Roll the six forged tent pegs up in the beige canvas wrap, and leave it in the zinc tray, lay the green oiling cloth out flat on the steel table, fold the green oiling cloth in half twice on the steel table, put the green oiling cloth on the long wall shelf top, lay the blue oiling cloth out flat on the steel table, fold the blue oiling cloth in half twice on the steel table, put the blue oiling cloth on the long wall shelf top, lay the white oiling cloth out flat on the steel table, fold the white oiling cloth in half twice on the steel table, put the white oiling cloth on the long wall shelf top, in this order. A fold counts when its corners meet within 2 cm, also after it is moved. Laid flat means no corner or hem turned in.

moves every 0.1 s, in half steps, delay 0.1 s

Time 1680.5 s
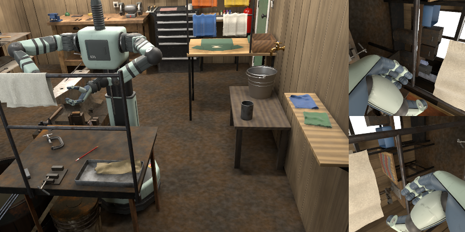C528 R334637570543453423480578441040t513513605i517565606m504566605r489566602e274611665 L371637569430453446504422562040t513487604i517434605m504435605r490434602e467614622

R476498482487532514500 L494498473486472496500
R483500487492532514500 L490500478487470493500
R489502488493532513500 L486500483489470493500
R492506491493528513500 L483498487490474494500
R496508493495524512500 L483500491491478496500
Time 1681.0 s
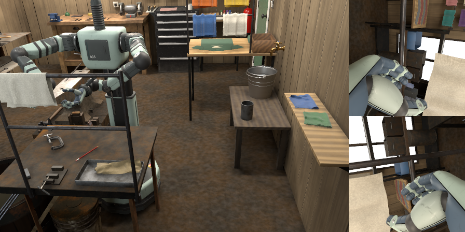C528 R328638565526451417454569444040t513513605i517565606m504566605r489566602e282615657 L368637562443450435483430569040t513487604i517434605m504435605r490434602e451617618

R499506498497518506500 L488500495494484497500
R501502502498510504500 L493498499497490499500
R502500503
R502498503498502501500 L500498504
hold
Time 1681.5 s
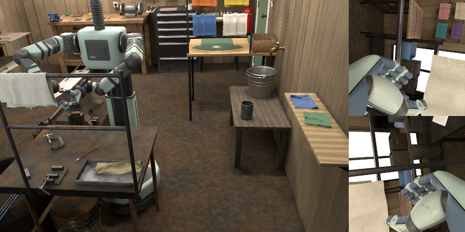C528 R328639565521450416446566448040t513513605i517565606m504566605r489566602e286616653 L366637561448449432476432569040t513487604i517434605m504435605r490434602e444617617

hold
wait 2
L502500503499500498500
R503498505 L505500504
hold
hold
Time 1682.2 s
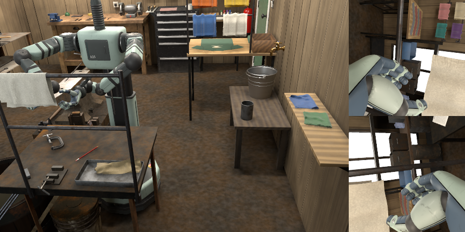C528 R328639565520450416446566448040t513513605i517565606m504566605r489566602e286616653 L367638561447449432476432569040t513487604i517434605m504435605r490434602e444617617

hold
R500498496 L501498497
R499498487 L500498488
R499498470 L501496474
R498496455 L501496461
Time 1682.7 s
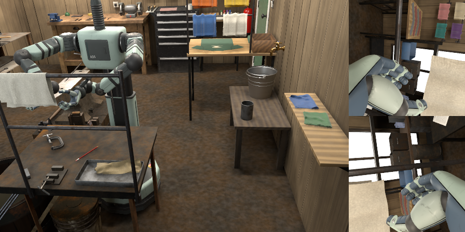C528 R328639561520450416446566448040t513513605i517565606m504566605r489566602e287617653 L366637558447449432476432569040t513487604i517434605m504435605r490434602e445619617

R497496446 L502494451
R496498445 L503496448
R495496450 L500494452
R496494456 L499494457
R495494459 L496494461
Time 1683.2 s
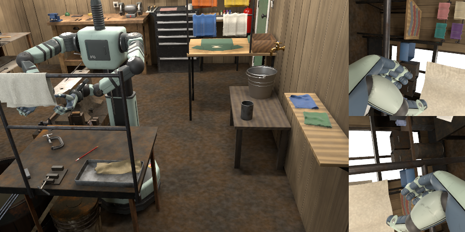C528 R326638548520450416446566448040t513513605i517565606m504566605r489566602e290620650 L366636545447449432476432570040t513487604i517434605m504435605r490434602e446623617

R497494463 L497494463
R496494465 L498494464
R499494470 L498494471
R500492479 L500492479
R500490488 L500490488
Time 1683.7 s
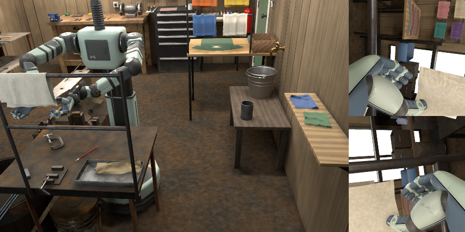C528 R326637538520450416446566448040t513513605i517565606m504566605r489566602e295622647 L365635535447449432476432570040t513487604i517434605m504435605r490434602e442624617

R500486496 L500486496
R501482502 L499484503
R501482506 L500482504
R499482507 L501482506
R501486511 L503484510
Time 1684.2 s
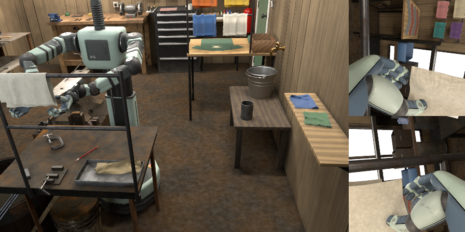C528 R325633537520450416446566448040t513513605i517565606m504566605r489566602e295620647 L365631534447449432476432570040t513487604i517434605m504435605r490434602e442623617

R502488515 L504488516
R503490521 L504492523
R504490528t500501500i500499500m500498500r500498500 L503492526t500498500i500502500m500501500r500502500
R502492524t500505499i500497499r500495500 L502492524t500496500r500504500
R501492518t500501500i500498500r500499500 L503492517t500490499i500505499m500503499r500506500
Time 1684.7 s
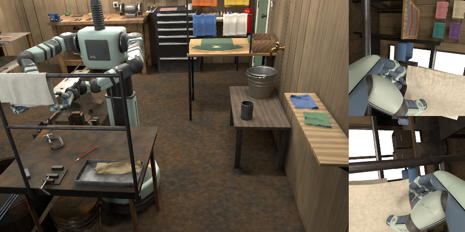C528 R326631541520450416446566448039t513514605i517564606m504565605r489565602e292618649 L366629538447449432476432570039t513486604i517435605m504435605r490435602e445621617

R501492513t500502500r500497500 L502492512t500498500i500502500m500503500r500502500
R500492512t500508499i500495500m500497500r500495500 L503490510t500497500i500503500m500502500r500502500
R499492510t500501500i500499500m500499500r500499500 L502490508t501489498i500507499m500504499r500504500
R499492507t500502500i500498500m500499500r500498500 L504492507t500500501i500502500m500502500r500501500
R500494504t500510498i500494499m500496499r500496500 Lt500495499i500503500m500503500r500502500
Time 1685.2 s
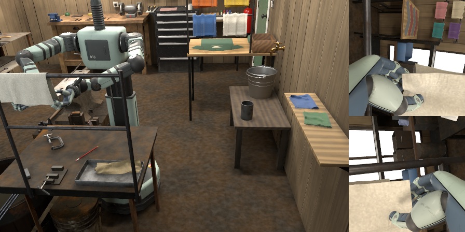C528 R326629544520450416446566448030t513519604i517561605m504562605r489561602e290617650 L366627541447449432476432570022t513476604i517442605m504440605r490441602e447620617

Rt500499500i500499500m500499500r500499500 Lt499506501i500498501m500500501r500498500
Rt500497500m500499500r500501500
Rt500495501 Lr500499500
R499498503m500499500 Lt500502500
R500496504 L502496503
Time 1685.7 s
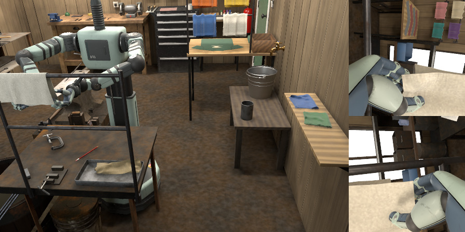C528 R325629544520450416446566448029t513519604i517559605m504560605r489560602e290617650 L366627541447449432476432570028t512481604i517441606m504440605r490440602e447620617

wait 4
Rt500501500r500499500 Lm500501500r500501500
Lt500499500
R501500502i500499500 Li500501500
R498500501t500502500r500497500 L501500502i500502500r500503500
R498500501t500509498i500495499m500498499r500495500 L502502499t501492499i500506499m500503499r500506500
R498500501t500502500i500498500m500498500r500498500 L502502499t500499500i500502500m500502500r500502500
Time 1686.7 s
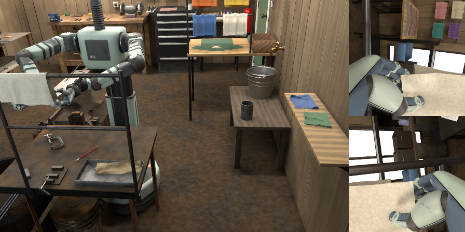C528 R325629544520450416446566448027t513520604i517559605m504559605r489559602e290617650 L366627541447449432476432570027t513480604i517441606m504441605r490441602e447620617

R498502501t500502500i500497500m500496500r500498500 L502502499t500497500i500503500m500504500r500502500
R498502501t500501501i500496501r500497500 L502502499t500501500i501500500m499500500r500503500
R498502501t500503500m500496500 L503502501t500492498i500505499m500502499r500505500
R500502500t500503500i500495500m500496500r500496500 L503502501t500499500i500502500m500502500r500502500
R500502500t500504500m500496500r500497500 L503502501t500498500i500504500m500504500r500503500
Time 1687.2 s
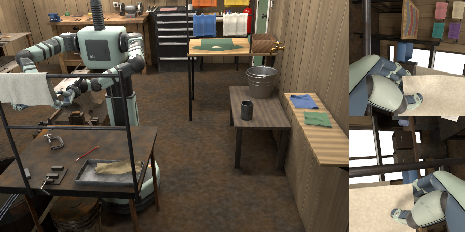C528 R324630543520450416446566448015t513526604i517553606m504554605r489553602e290617650 L367628540447449432476432570016t513474603i517447605m503445605r490448602e447621617

R498500501i500496499m500496500r500496500 L502502499t500499501i500503500m500504500r500503500
R498500501t500504500i500497500m500496500r500496500 L502500499i500504500m500505500r500504500
R498500501t500504500i500495500m500496500r500494500 L503500501t500497500i500504500m500504500r500506500
R498500501t500504500i500495500m500496500r500494500 L503500501t500496500i500504500m500504500r500506500
Rt500504500i500494500m500496500r500494500 Li500504500m500505500r500506500
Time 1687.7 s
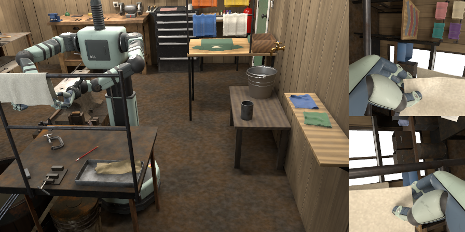C528 R324631542520450416446566448004t513531604i517547606m504548605r489546603e290618650 L367629539447449432476432570008t513472604i517452605m503451605r490454603e447621617

Rt500504500i500494499m500496500r500494500 Lt500497500i500504500r500506500
Rt500505500i500494498m500496500r500495500 Lt500496500i500505500m500505500r500505500
Rt500507500i500494498m500495500 Li500505499m500505500
Rt500504499m500495500 Lt499496500i500506498m500505500
Rt500503499m500495500 Lt500494500m500505500
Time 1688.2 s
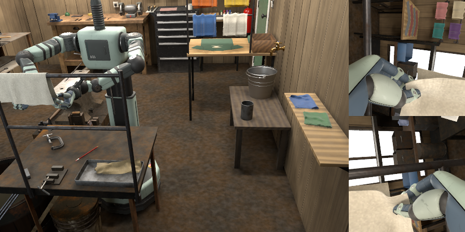C528 R324631542520450416446566448000t512532606i518543606m504543606r489539603e290618650 L367629539447449432476432570000t513469605i518457606m503458606r489461603e447621617

Rt501516495i499493498m500497498 Lt500495499i500504499m500503499
Rt503528489i498488495m500495496 Lt501485494i499508497m501505497
Rt505536483i498483491m501492494 Lt503475489i498515494m501508496
Lt504469484i497518491m501510494
Lm501509495
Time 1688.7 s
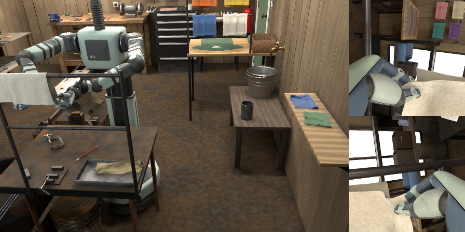C528 R324631542520450416446566448000t512534606i516543606m506543606r489539603e290618650 L367629539447449432476432570000t513468605i517458605m504461606r490461603e447621617

hold
Ri498482492
hold
hold
hold
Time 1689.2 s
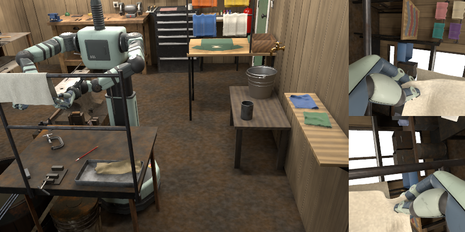C528 R324631542520450416446566448000t513535606i518542606m507543606r489539603e290618650 L367629539447449432476432570000t513467605i518458605m503463604r490461603e447621617

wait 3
R501498506 L502498508
R503496514503498501500 L504498511502502499500
R505494525505496502500 L507494521503502498500
R505492534505496502500 L510492529506504499500
R509490541507496501500 L509492536506504499500
R509488545507494501500 L513492539507504496500
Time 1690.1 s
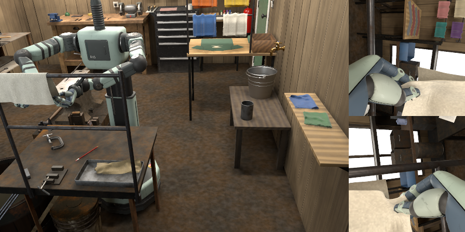C528 R325630547523453415447568449000t513535606i518542606m507543606r489539603e285615654 L368628543445452432476430568000t513467605i518458605m503463604r490462603e452620618

R510488547507494501500 L514492540507506496500
R510490547507494501500 L514490540507506496500
R510490547509494500500e474502526 L512492541507506496500
R510490547509494500500 L512492541507506496500t503471485
R509490548507494501500m497490495 L514492540507506496500
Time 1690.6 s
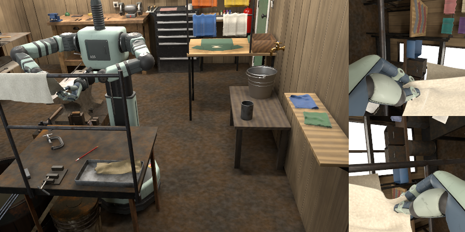C528 R327628558527459413450571451000t513535606i518542606m507543606r489539603e279614659 L371627552441458431477427565000t513467605i518458606m503463604r490462603e460619620

R510488547507494501500 L513492539507506496500e527512512
R510490547508494502500 L513492539507506496500
R509490545508494502500 L512492541507506496500
R509490545509494500500 L512492541507506496500
R511490544509494500500 L513492539507504496500
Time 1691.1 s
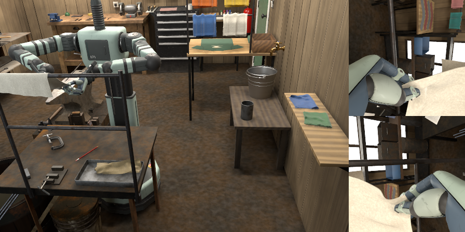C528 R330626571533467412452575454000t512535605i518542606m504543606r489539603e272612668 L375625564435465432478424561000t513466605i519458606m503463604r490462603e469621624

R510490542507496501500 L511492535507504496500
R506490535505496502500 L511494531505504497500
R505492525505496502500 L508494523503504498500
R504496516 L503496514
R503498510 L502498508502500499500
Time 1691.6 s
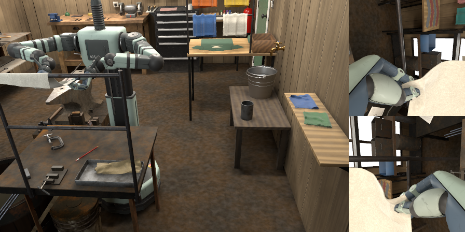C528 R332624580536472411453577457000t512535605i518542606m504543606r489539603e270610670 L377624571432470433478422558000t513466605i519458606m503463604r490462603e471622625

hold
hold
hold
hold
hold
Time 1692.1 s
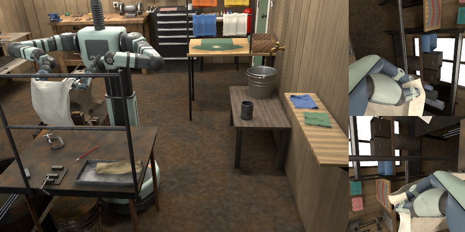C528 R332624580536472411453577457000t512535605i518542606m504543606r489539603e270610670 L377624572432471433477421557000t513466605i519458606m503463604r490462603e470622625

L499496503
hold
L499496503
hold
hold
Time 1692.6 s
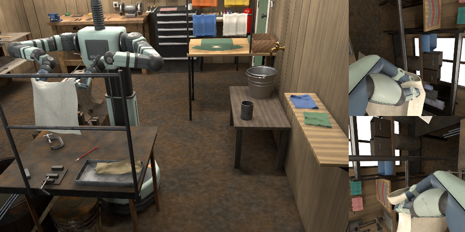C528 R332624580536472411453577457000t512535605i518542606m504543606r489539603e270610670 L377624572431471433477421557000t513466605i519458606m503463604r490462603e470622625

hold
hold
hold
hold
hold
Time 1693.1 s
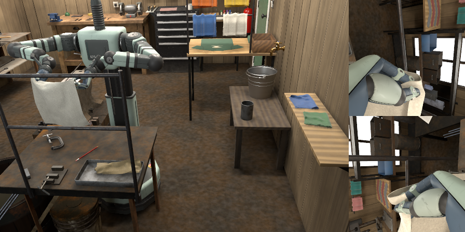C528 R332624580536472411453577457000t512535605i518542606m504543606r489539603e270610670 L377624572431471433477421557000t513466605i519458606m503463604r490462603e470622625

hold
B497502501
B490508502
B480516505
B470524507
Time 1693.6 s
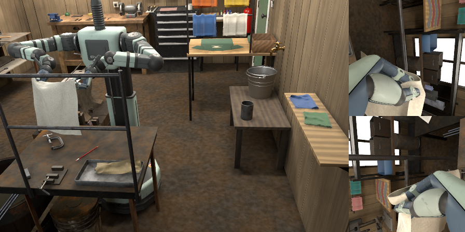C528 R333625581537472411454577457000t512535605i518542606m504543606r489539603e272610671 L378624572432471433477421557000t513466605i519458606m503463604r490462603e472622626

B462531509
B456536511
B452539512
B450540512
B450540512
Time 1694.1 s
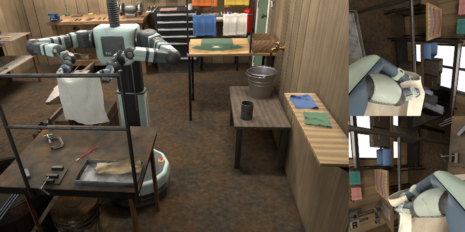C528 R363624599540472413455577455000t512535605i518543606m504543606r489539603e300610688 L408624593434471430475421556000t513466605i519458606m503463604r490462603e501622652

B453537512
B458533511
B465528509
B473522506
B483514504
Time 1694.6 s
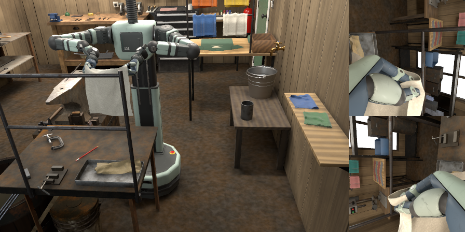C528 R390623618544472414457577453000t512536605i518543606m504543606r489539603e321610702 L435623613437471428473421555000t513466605i519458606m503463604r490462603e524622674

B492506502
hold
hold
hold
hold
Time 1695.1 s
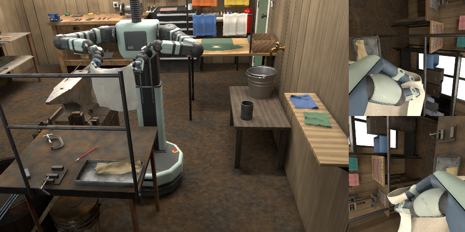C528 R392624619544472414457577453000t512536605i518543606m504543606r489539603e323610704 L437624614437471427472421555000t513466605i519458606m503463604r490462603e526622676

hold
hold
hold
hold
hold
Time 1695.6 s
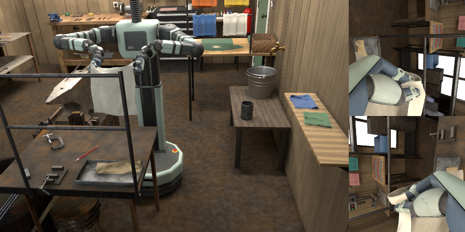C528 R392624620544472415457577453000t512536605i518543606m504543606r489539603e323610704 L438624615438471427473421555000t513466605i519458606m503463604r490462603e526622676

hold
hold
hold
hold
hold
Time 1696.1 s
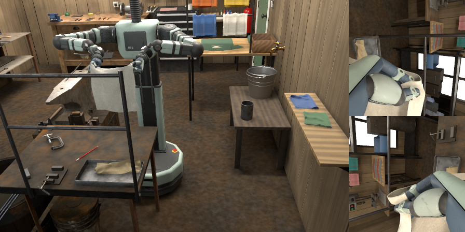C528 R392624620544472415457577453000t512536605i518543606m504543606r489539603e323610704 L438624615438471427473421555000t513466605i519458606m503463604r490462603e526622676

hold
hold
hold
hold
hold
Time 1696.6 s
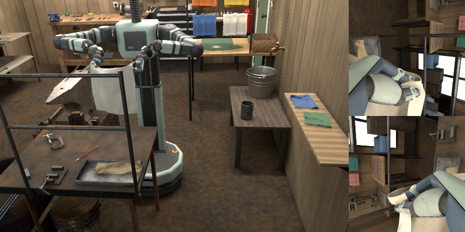C528 R392624620544472415457577453000t512536605i518543606m504543606r489539603e323610704 L438624615438471427473421555000t513466605i519458606m503463604r490462603e526622676

hold
hold
hold
hold
hold
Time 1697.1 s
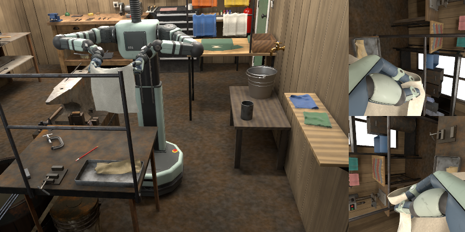C528 R392624620544472415457577453000t512536605i518543606m504543606r489539603e323610704 L438624615438471427473421555000t513466605i519458606m503463604r490462603e526622676

hold
hold
hold
hold
hold
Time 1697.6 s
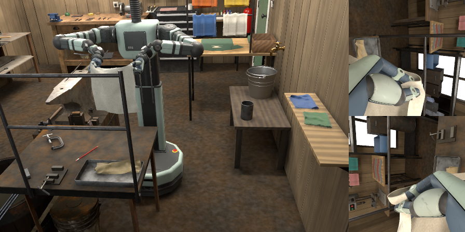C528 R392624620544472415457577453000t512536605i518543606m504543606r489539603e323610704 L438624615438471427473421555000t513466605i519458606m503463604r490462603e526622676

hold
hold
hold
hold
hold
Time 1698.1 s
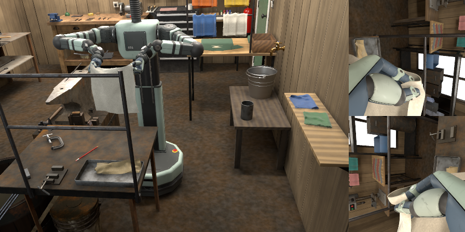C528 R392624620544472415457577453000t512536605i518543606m504543606r489539603e323610704 L438624615438471427473421555000t513466605i519458606m503463604r490462603e526622676

hold
hold
hold
hold
hold
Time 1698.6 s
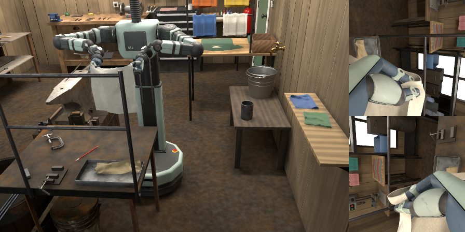C528 R392624620544472415457577453000t512536605i518543606m504543606r489539603e323610704 L438624615438471427473421555000t513466605i519458606m503463604r490462603e526622676

hold
hold
hold
hold
R500506504e502510499 L502506503e500508500
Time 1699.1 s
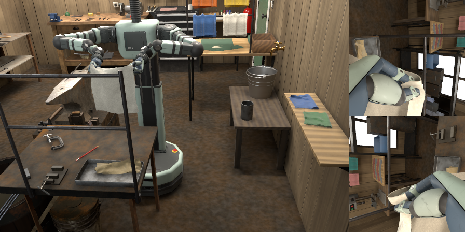C528 R392624620544472415457577453000t512536605i518543606m504543606r489539603e323610704 L438624615438471427473421555000t513466605i519458606m503463604r490462603e526622676

R500520504e502522499 L502520503e500522500
R501534502e502536499 L499534503e500536500
R501542502e500542500 L499542503e501540502
R501550502e498548501 L501550502e504542502
R499546503e500546500 L502546503e503542501
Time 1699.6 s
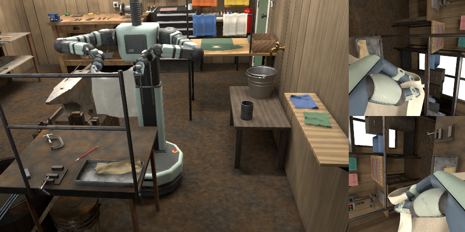C528 R392632620544472415457577453000t512536605i518543606m504543606r489539603e323619704 L438632615438471427473421555000t513466605i519458606m503463604r490462603e526631676

R499542503e502544499 L500542504e500544500
R502540503e502544499 L499540503e499544498
R502540503e502544499 L499540503e500544500
R501532502e501538497 L501534502e499538498
R501536502e502538499 L501536502e499538498
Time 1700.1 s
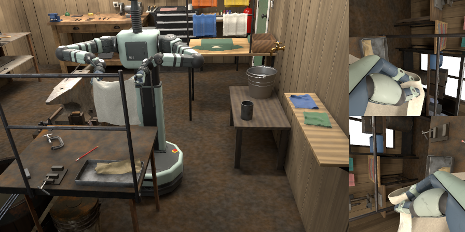C528 R392643620544472415457577453000t512536605i518543606m504543606r489539603e323629704 L438643615438471427472421555000t513466605i519458606m503463604r490462603e527640676

R501538502e502540499 L501536502e499540498
R501540502e502542499 L500540504e499542498
R499538503e502542499 L500538504e499542498
R500540504e502544499 L499540503e499544498
R502538503e502542499 L501538502e499542498
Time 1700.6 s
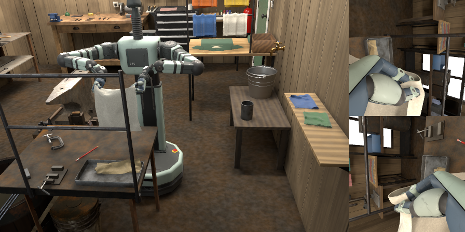C528 R392655620544472415457577453000t512536605i518543606m504543606r489539603e323642704 L438655615438471427473421555000t513466605i519458606m503463604r490462603e526654676

R501530502e502536496 L501530502e496538498
R501516502e502524496 L501516502e495526496
hold
hold
hold
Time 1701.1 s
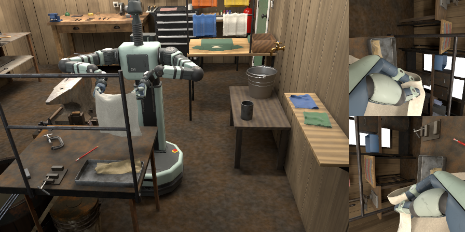C528 R392661620544472415457577453000t512536605i518543606m504543606r489539603e323647704 L438661615437471428473421555000t513466605i519458606m503463604r490462603e526659676

hold
hold
hold
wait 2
R501498493 L502498495
R503498480503500501500 L504498482502500499500
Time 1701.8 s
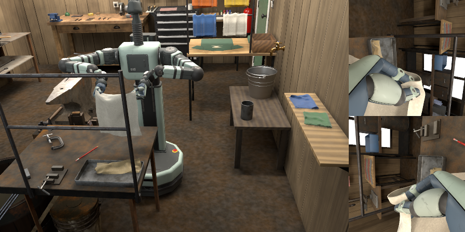C528 R392661619544472415457577453000t512536605i518543606m504543606r489539603e323647704 L438661614438471427473421555000t513466605i519458606m503463604r490462603e526659676

R506498462506500499500 L504498463505498497500
R508498445508500498500 L504498447508498498500
R506502434509500500500 L507502436510498497500
R507504432510500501500 L509504435510498497500
R508506440512500500500 L508504440511498496500
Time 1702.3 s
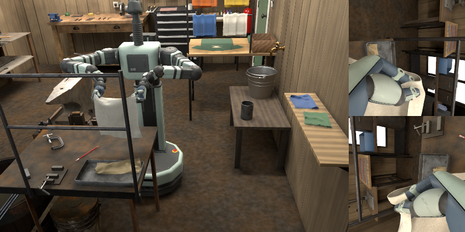C528 R394661604544478413457581459000t512536605i518543606m504542606r489539603e330645696 L439661600438478425470418549000t513466605i519458606m503463604r490462603e522656673

R507506448513500499500 L507506448512498498500
R506506458513500499500 L507508459512498498500
R505508468511500499500 L504508470511498496500
R503510480511502499500t504532484 L504510482510498497500
R502516492512502500500 L501514490510498497500e480508493
